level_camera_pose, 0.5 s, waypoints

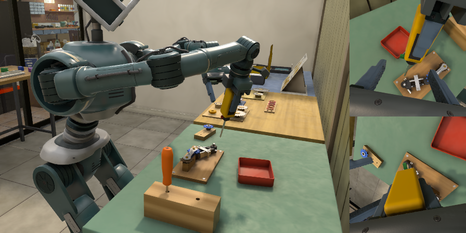R 196 286 1006, -12 94 33, 32 35 -88, 42. L 187 282 1073, 22 76 -61, -94 0 -34, 80. Base. Camera 516, 1 32 95, 100 -2 0
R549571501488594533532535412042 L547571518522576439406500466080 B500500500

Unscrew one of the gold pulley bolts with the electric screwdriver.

R524569501498600506536507407032 L543564524521577440406500467080 B499500500
